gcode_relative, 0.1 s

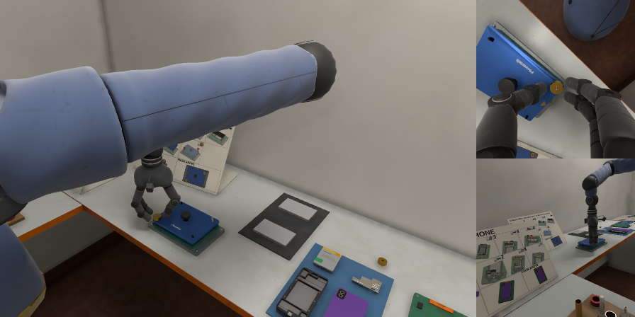R 579 -76 68, 0 0 -100, -44 90 0, 32, tips 0 -28 177, 15 26 178, -15 27 178. Base. Camera -61 -608 695, 82 34 -47, 40 -91 4

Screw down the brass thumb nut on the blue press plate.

G91 G1 X0.2 Y0.1 Z-0.5 A0.0 B0.0 C10.7 S32.3
